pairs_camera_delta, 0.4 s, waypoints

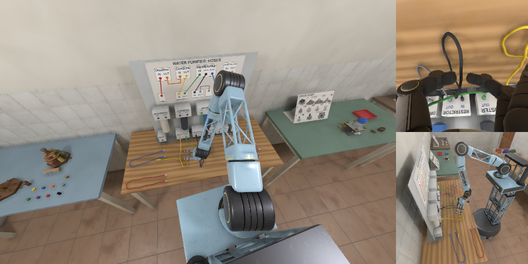R 6 204 1160, -8 25 97, -100 0 -8, 18, tips 0 -22 157, 30 125 157, 0 18 159, -30 123 158. Base. Head -16 50. Camera 1893, 0 -64 -77

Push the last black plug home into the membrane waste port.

position x=+0 y=+0 z=+0 grip=-13 thumb thumb_x=+0 thumb_y=+7 thumb_z=+1 index index_x=+0 index_y=-1 index_z=+0 middle middle_x=+0 middle_y=-7 middle_z=+1 ring ring_x=+0 ring_y=+2 ring_z=-2 | base forward=+0 left=+0 turn_left=+0.0
